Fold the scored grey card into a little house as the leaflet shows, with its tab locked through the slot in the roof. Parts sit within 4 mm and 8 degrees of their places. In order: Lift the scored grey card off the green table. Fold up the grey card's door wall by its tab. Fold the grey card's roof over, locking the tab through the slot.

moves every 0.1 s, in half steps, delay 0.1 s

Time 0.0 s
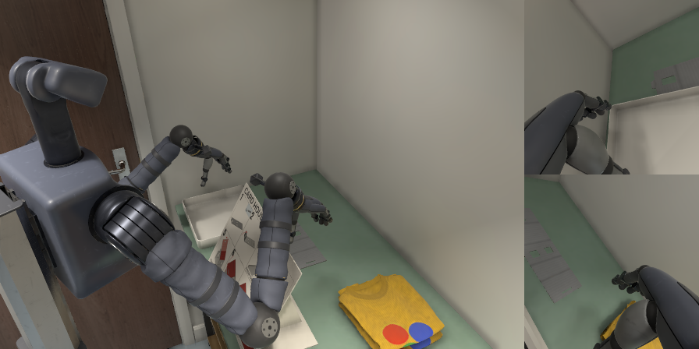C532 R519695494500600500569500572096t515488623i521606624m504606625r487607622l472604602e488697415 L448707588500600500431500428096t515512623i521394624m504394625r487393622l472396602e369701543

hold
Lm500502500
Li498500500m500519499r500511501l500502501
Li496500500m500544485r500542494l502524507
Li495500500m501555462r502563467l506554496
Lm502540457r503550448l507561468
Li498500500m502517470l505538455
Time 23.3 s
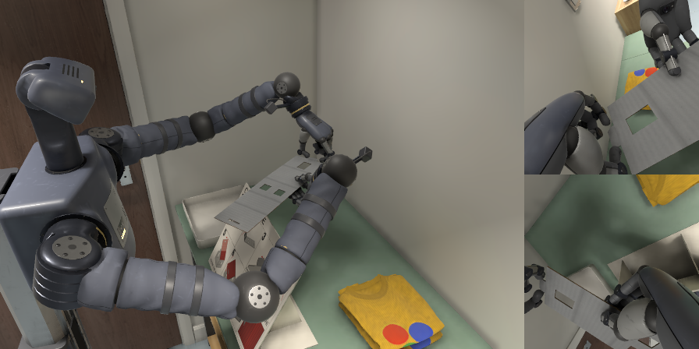C532 R516657495444514582521598498000t516540623i522552626m503550624r488547621l473549610e489660400 L529660524497600499420498561018t517477607i517430607m506457574r490460566l478461560e446648564

Lt500498500i500505500
Lt501497500i501505500
Lt501496500i501505500
Lt500501500i500501500
Lt500497498i500503498m500500499r500500499l501500499
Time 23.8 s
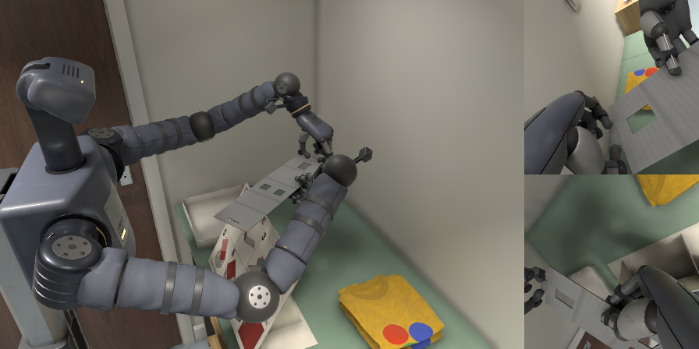C532 R516657494444514582521598498000t516541623i521552626m503550624r488547621l473549610e489660400 L529660524497600499420498561014t517475608i518436609m506457574r490460566l478461560e446648564

Lt500493496i501506496m500500497r500500497l501499497
Lt501490496i502508496
Lm500500497r500500497l501500497
Lt501491496i502511495m500500497r500500497l501500498
Lm500500497l501500498
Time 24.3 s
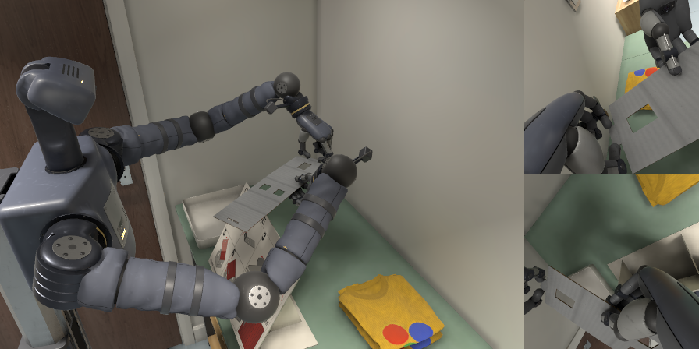C532 R516657494444514582521598498000t515540623i521552626m503550624r488547621l473549610e489660400 L529660524497600499420498561013t517474607i518435608m506457571r490460563l479461556e446648564

Lm500500497r500500497l500500498
hold
Lm500500497r500499497l500500498
hold
L498494499t501485493i503516492m500500497l500499499
L498486499503500499500t502479489i504521488m500499498r500499499l500499499
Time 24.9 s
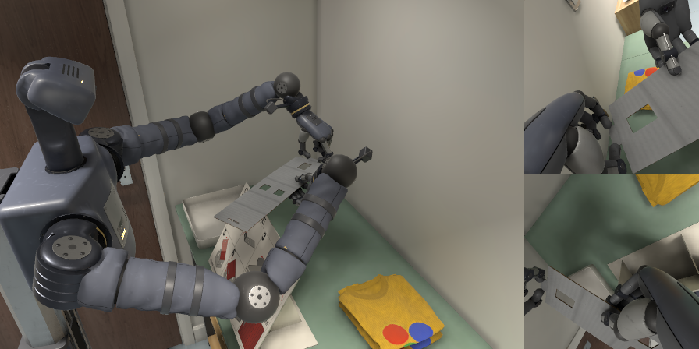C532 R516657494444514582521598498000t515540623i521552626m503550624r488547621l473549610e489660400 L529660524497600499421498561013t517474607i518435608m506456565r490459558l479461553e446647564

L499478497506500494500t502478489r500499499l500499499
L496472494511500491500t502477488i504522487m500499499r500499498l500499499
L493468491517500487500l500499499
L491468489523502483500r499499499l500499499
R500500500 L488470485526502481500
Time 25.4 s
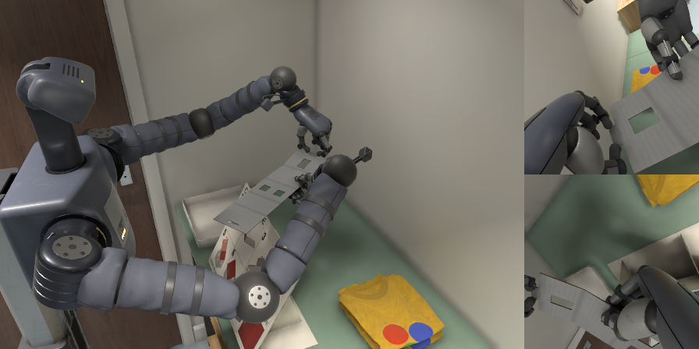C532 R516657494444514582521598498000t515540623i521552626m503550624r488548622l473549610e489660400 L528654524504600507420499560013t518473608i518436609m506455563r490458556l478459551e446645564

L487472483526502481500
L488474481526502479500
L486478480527500478500
Rt502533482i498474486m501495497 L483480481528500480500
L484482480528502480500
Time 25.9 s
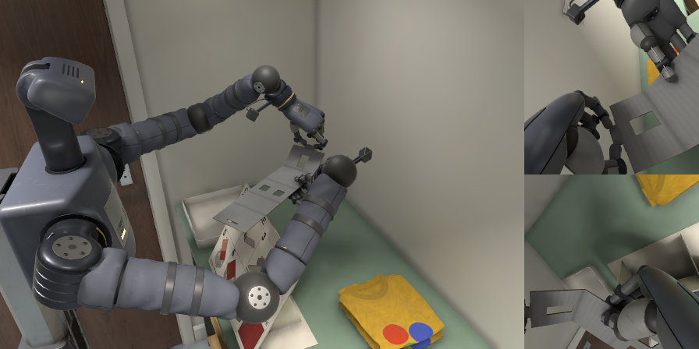C532 R516658494444514582521598498000t515540623i521552626m503550624r488548622l473549610e489660400 L526646521522592531420499560013t518473608i518436609m506455563r490458556l478458551e445641565

L483486477526502479500
L481488476526500479500
L481488474528500480500
L480490472528502480500
R500498500500500500500 L478494473526502481500
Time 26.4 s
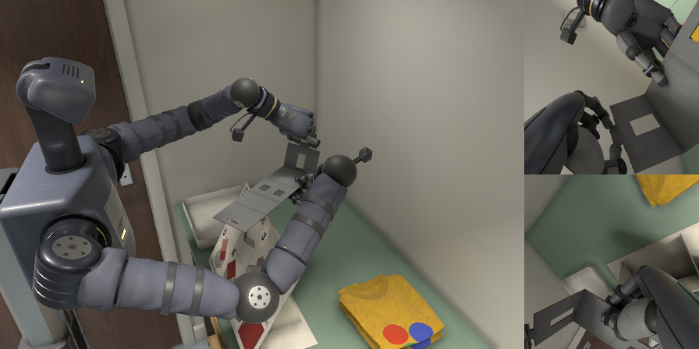C532 R516658494444514582521598498000t515541623i521552626m504550624r488547622l473549610e489660400 L522641516539575553420499560013t518473608i518436609m506455563r490458556l478458551e446639565

L478498473520502484500
L478502471517500489500
L478506471511500491500
L479508474508500496500
L481512474502500501500
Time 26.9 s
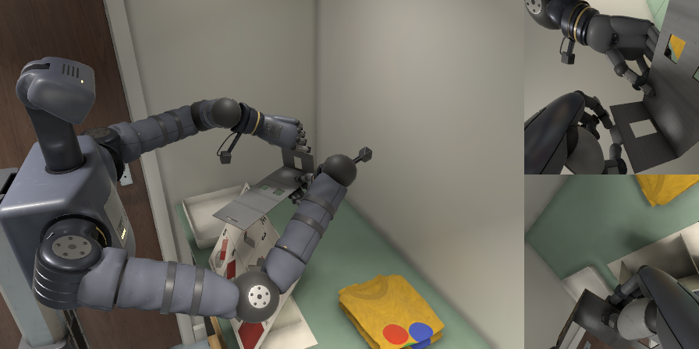C532 R516658494444514582521598497000t515541623i521552626m504550624r488547621l473549610e489660400 L516640508549558565420500560013t518473608i519436609m506455563r490458556l478458551e450638561

L483514477494500504500
L484518480488500511500e506502494
L486518485482500515500
Ri497473485m501495498 L491516490476500519500
L496514494474500521500
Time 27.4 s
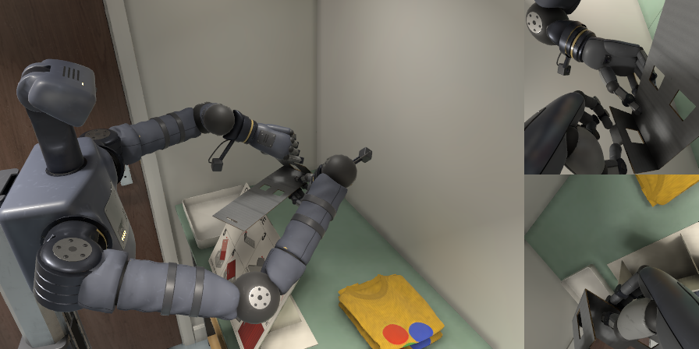C532 R516658494444514582521598498000t515541623i521552626m504550624r488547621l473549610e489660400 L512644502545566561420499560013t518473608i519436609m506455563r490458556l478458551e451639560

L497512497474500521500
L498510499480500516500
L500504500489500509500
hold
L500500500
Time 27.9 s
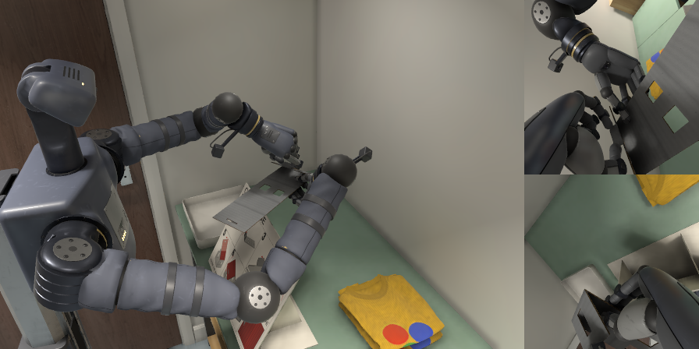C532 R516657495444514582521598498000t515540623i522552626m504550625r488548622l473549610e489660400 L510648501533583546420499560013t518473608i519436609m506455563r490458556l478458551e450642560

hold
L500500500497502503500
L501500503490502509500
L502502505485500514500
L503502503482500515500
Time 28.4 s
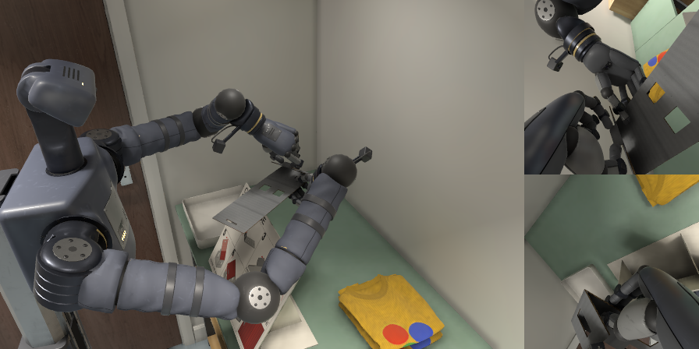C532 R516657494444514582521598498000t515540623i522552626m504550625r488548622l473549610e489660400 L510648501530586541421498561013t518473608i519436609m506455563r490458556l478458551e450642561

L503500503482500515500
L503500503483500513500
L501500503486500510500
hold
L502494505497500503500
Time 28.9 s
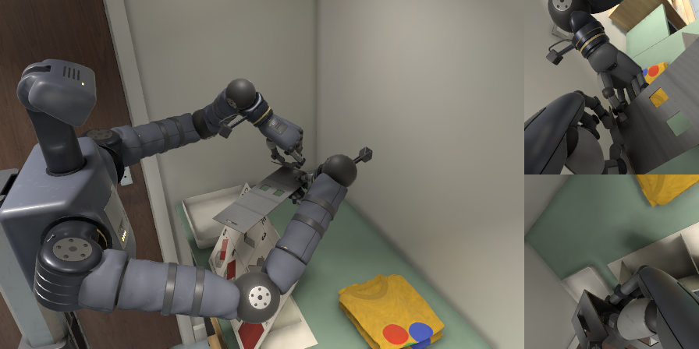C532 R516658494444514582521598498000t515540623i522552626m504550625r488548622l473549610e489660400 L511648501519594527421498561013t518473608i519436609m506455563r490458556l478458551e449644561

L511482512492500506500
L516476520489500509500
Rm500496498 L521476526488500511500
L522482527488500511500
L522486527489500509500
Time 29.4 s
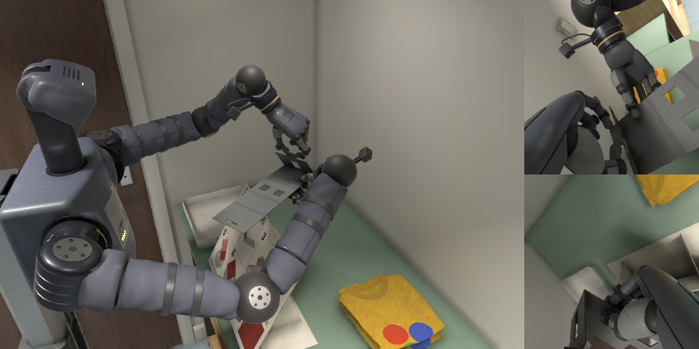C532 R516658494444514582521598498000t515540623i522552626m504550625r488548622l473549610e489660400 L514643506512598519421498561013t518473608i519436609m506455563r490458556l478458551e450642561

L524490529489502509500
L524494529489502509500
L524500529489500509500
L524506529489500509500
L519508524491500507500t501487494i501512495
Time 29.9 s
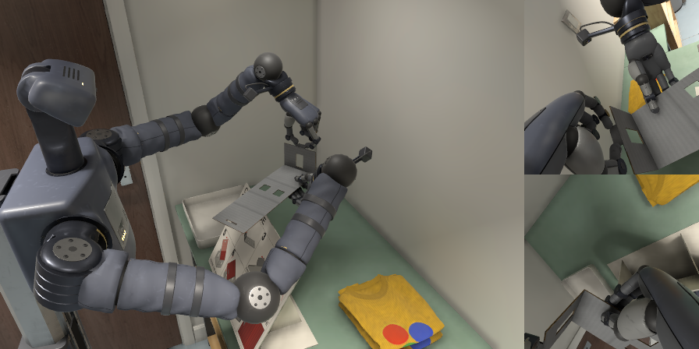C532 R516657494444514582521598498000t515540623i522552626m504550625r488548622l473549610e489660400 L520642513503600507421498561013t518473608i519436609m506455563r490458556l478458551e450641561

Lt501500500i500501500
Lt500502500i500499500
Lt500503500i501497500
Lt499505501i500495500
Lt499507500i499491500m500501503r500501502l500501501
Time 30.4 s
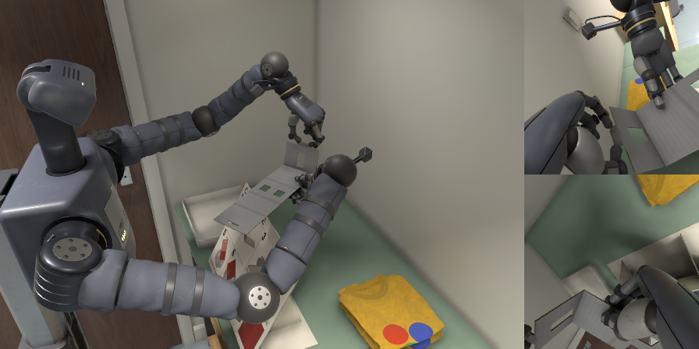C532 R516657494444514582521598498000t515540623i522551626m504550625r488548622l473549610e489660400 L522643515500600505421497562016t518476608i519434609m506455563r490458556l478458551e450642561

Lt499505498i498492499m500501506r501503503l501503503
Lt499502498m500500506r500501506l500501504
Lm500500506r500501504l501501503
Rt502532483i497473485r501493496 Lm500500505l500499504
L500490500r500500502l501501504
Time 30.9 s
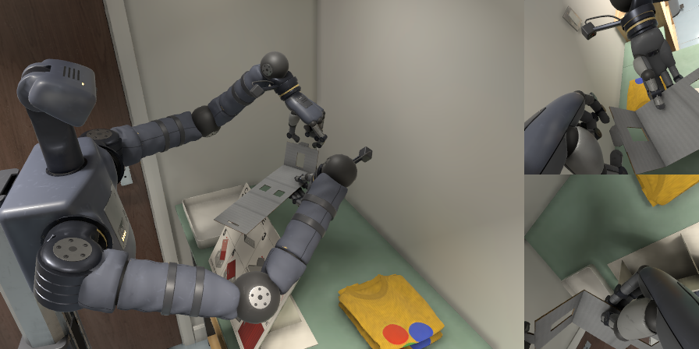C532 R516657494444514582521598498000t515540623i522551626m504550625r488548622l473549610e489660400 L522643515500600505421497561026t516481607i517425608m506456571r490460562l478460555e450642561

L500478500m500500502r500500502l501501504
L499468497r500500502
L499464497r500500502
L499472497r500500502
hold
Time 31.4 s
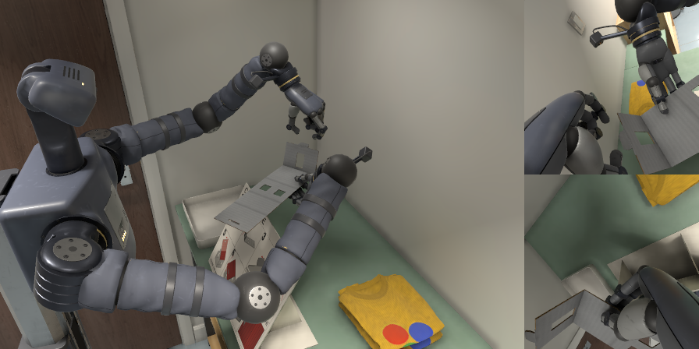C532 R516657494444514582521598498000t515540623i521552626m504550625r487547621l473549610e489660400 L522636515500600505421498561025t516481607i517425608m506456574r490460565l479461559e452638559

hold
hold
Lt500500501i499499502m500500501
Lt501504508i500493510m499499512
Lt503514515i502481516m498486535
Lt499525515i505474513m499464546
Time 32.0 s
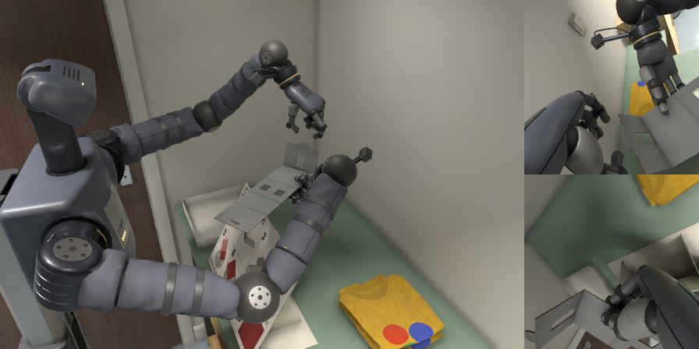C532 R516657494444514582521598498000t515540623i521552626m504550625r487547621l473549610e489660400 L522635515500600505421497561031t517484612i516420615m506456582r490460566l479461560e452637559

Lt499525508m501443536
Lt499516501i505493501m502452516
Lt498507498i503497499m501473502
Lt498503499m500490499
hold
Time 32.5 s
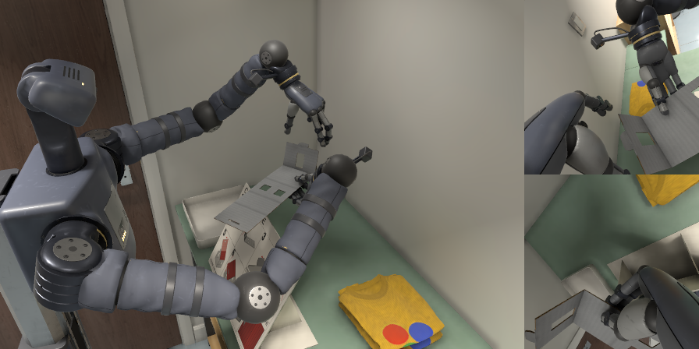C532 R516657494444514582521598498000t515540623i521552626m504550625r487547621l473549610e489660400 L522635515500600505421497561096t516511623i523396625m506396626r490460566l479461560e452637559

hold
R507500492501506511500 L496498482491500495500t500489502i500509502m500505500
R515500486501512522500e502498488 L489498464481498487500t500488502i500516502m500512500
R519500483501514528500e502494482 L485496457476498485500t500486501i500515501m500512500
R519498481502516530500e501498484 L483494456473500486500t500489500i501510500m500512500
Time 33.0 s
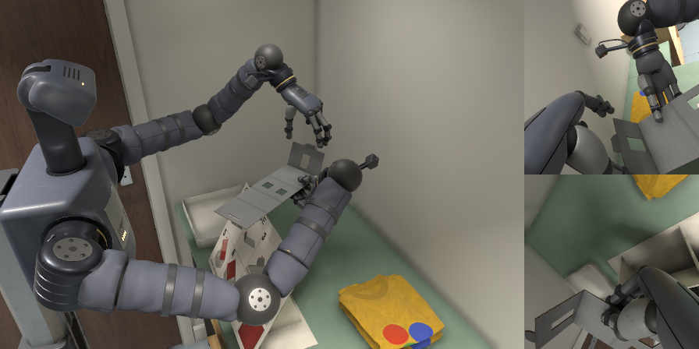C532 R518657493448508585510599497000t515540623i521552626m504550625r487547621l473549610e489660399 L521635510507600496421508561083t515502625i523407626m506402625r490460566l479461560e451640560

R519498481503516528500 L479492457471500486500t500491500i501509500m500512500
R519498481503516528500 L476490460470500488500t500489500i500510500m500512500
R519498483500516530500 L473486461470500490500t500489500i500510500m500512500
R519498483500516530500 L473484463467502491500t500490500i500511500m500512500
R517496482503514528500 L469480466467502493500t500491500i500506500m500511500
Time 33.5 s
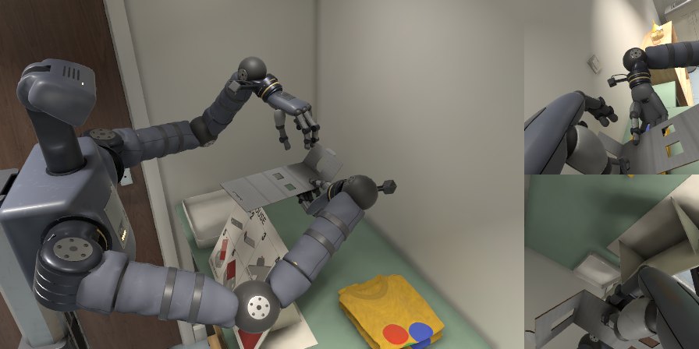C532 R524656488462493592481598499000t515540623i521552626m504550625r487547621l473549610e489661396 L515632497518593468423534555049t515485625i524423626m506421625r490460566l479461560e447651562

R517496482503514528500 L468476470468502493500t500492500i500506500m500505500
R516496484501516528500t501532483i498472484m501497499r502494497 L467472474468504493500t500497500m500504500
R513496486502516526500 L466470476466504495500m500501500
R513496486502514526500 L467466478465504496500t500495499i500504499m500504499l500500499e484526503
R513496486502512526500 L467462480466504499500t500498500i500501500m500501500l500499500e487522502
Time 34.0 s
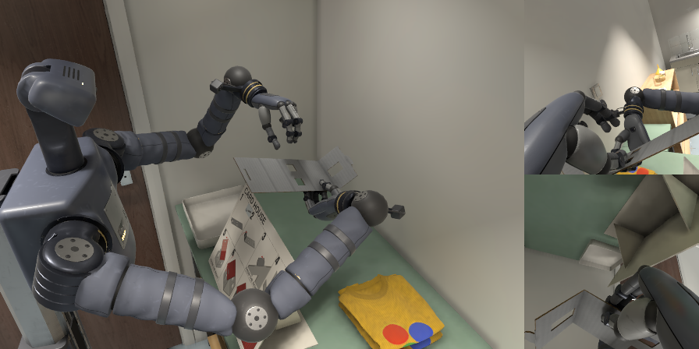C532 R529655484479484596456590506000t515540623i521551626m505550625r487547621l473549610e488664393 L506623488523577441427554543033t515478625i524430626m506430625r490460566l479461560e442661563

R513494488502512524500 L469460485468504500500e493520495
R512494489502512520500 L472462488471502498500i500499500e494522494
R510496491502510518500 L475464491475502500500
R507496492501508515500 L479470493478502501500
L489482496487502500500
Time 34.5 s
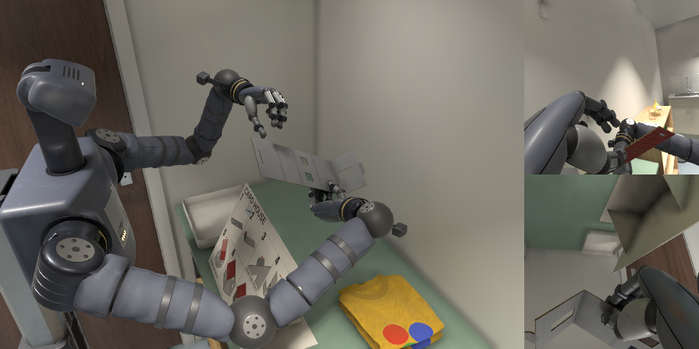C532 R533653481493479598440579513000t515540623i521551626m505550625r487547621l473549610e487666391 L499612484522558421429564528030t515476625i524431625m506431625r490460566l479460560e440666562

hold
R500500500
hold
R500500500 L501502496
L504512482
L507524468498498499500
